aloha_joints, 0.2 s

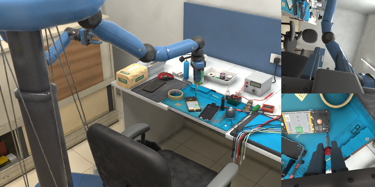R joints 51 43 51 0 -94 17, 451 -682 875, 0 -1 -100, 93 36 0, 16. L joints -14 22 87 92 -96 19, 472 -112 1097, -35 -94 -1, -1 0 100, 35. Torso joints 686. Base. Camera -1325 -737 1774, 85 19 -49, 19 -98 -4
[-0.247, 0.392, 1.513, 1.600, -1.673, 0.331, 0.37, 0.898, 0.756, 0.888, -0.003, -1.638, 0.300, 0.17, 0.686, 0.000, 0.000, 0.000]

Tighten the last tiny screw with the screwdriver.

[-0.249, 0.394, 1.511, 1.599, -1.672, 0.331, 0.37, 0.905, 0.752, 0.881, 0.004, -1.633, 0.773, 0.00, 0.686, 0.000, 0.000, 0.000]
